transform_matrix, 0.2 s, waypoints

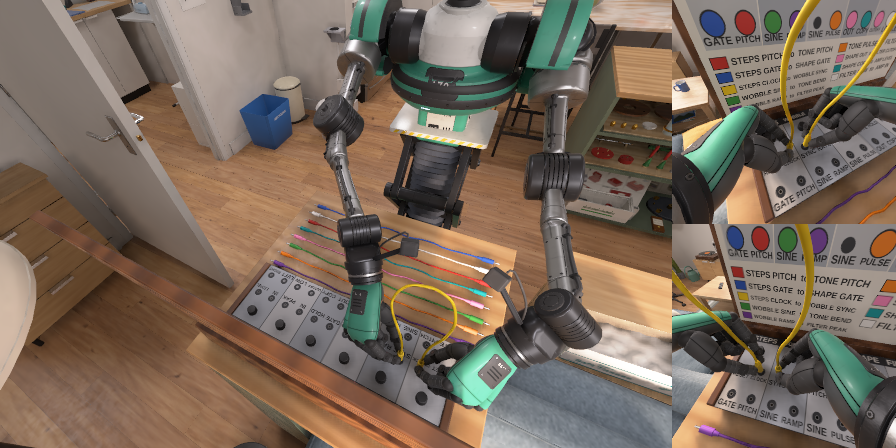R 677 109 87, 1 58 -81, 100 -8 -4, 0, tips 13 38 124, 16 57 126, 6 45 64, -10 43 57, -22 41 51. L 680 158 88, -7 -61 -79, -99 13 -1, 0, tips 14 -36 124, 16 -56 125, 7 -44 65, -10 -42 58, -21 -41 53. Base. Camera 877 145 635, -57 -37 -73, -46 88 -8
right matrix: 0.085 0.996 0.011 0.677 0.811 -0.076 0.580 0.109 0.579 -0.041 -0.814 0.087; gripper: 0.000; thumb: 0.013 0.038 0.124; index: 0.016 0.057 0.126; middle: 0.006 0.045 0.064; ring: -0.010 0.043 0.057; little: -0.022 0.041 0.051
left matrix: -0.107 -0.992 -0.073 0.680 -0.779 0.129 -0.613 0.158 0.617 -0.008 -0.787 0.088; gripper: 0.000; thumb: 0.014 -0.036 0.124; index: 0.016 -0.056 0.125; middle: 0.007 -0.044 0.065; ring: -0.010 -0.042 0.058; little: -0.021 -0.041 0.053
base: 0.000 0.000 0.000

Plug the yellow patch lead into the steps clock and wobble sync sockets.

right matrix: 0.087 0.996 0.010 0.677 0.812 -0.076 0.579 0.109 0.577 -0.042 -0.815 0.082; thumb: 0.014 0.050 0.120; index: 0.018 0.044 0.121; ring: -0.010 0.043 0.056
left matrix: -0.106 -0.992 -0.074 0.680 -0.780 0.129 -0.613 0.158 0.617 -0.007 -0.787 0.084; thumb: 0.016 -0.047 0.121; index: 0.018 -0.044 0.121; middle: 0.007 -0.045 0.063; ring: -0.011 -0.043 0.057; little: -0.021 -0.042 0.051
